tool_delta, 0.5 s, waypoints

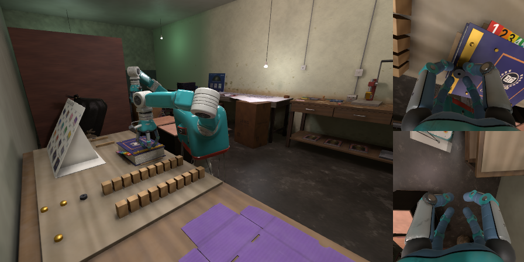R -435 207 1372, 0 100 1, -99 0 13, 28, tips 0 -21 123, 21 0 123, 0 21 124, -21 0 123. L -226 323 812, 0 100 1, -95 0 -31, 26, tips 0 20 123, 20 0 123, 0 -20 123, -20 0 123. Base. Camera 410, 0 30 95, 100 1 0

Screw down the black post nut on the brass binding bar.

R500500500500500500501t500500500i500500500m500499500r500500500 L500500500500500373499t500500500i500500500m500500500r501500500 B500500500
